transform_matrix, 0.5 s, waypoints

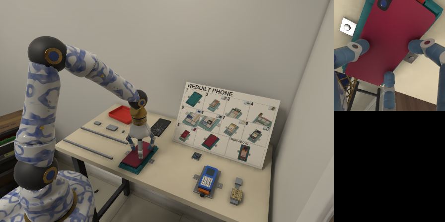R 384 -192 864, 0 -1 -100, -17 -99 1, 61, tips 0 -40 146, 33 19 146, -32 18 146. Base. Camera -260 -488 1479, 83 24 -51, 28 -96 2
matrix: 0.986 -0.168 -0.005 0.384 -0.168 -0.986 -0.014 -0.192 -0.002 0.015 -1.000 0.864; gripper: 0.061; thumb: 0.000 -0.040 0.146; index: 0.033 0.019 0.146; middle: -0.032 0.018 0.146
base: 0.000 0.000 0.000

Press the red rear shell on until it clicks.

matrix: 0.986 -0.167 -0.006 0.382 -0.168 -0.986 -0.014 -0.189 -0.003 0.015 -1.000 0.858; gripper: 0.068; thumb: 0.000 -0.043 0.146; index: 0.037 0.021 0.147; middle: -0.037 0.021 0.147
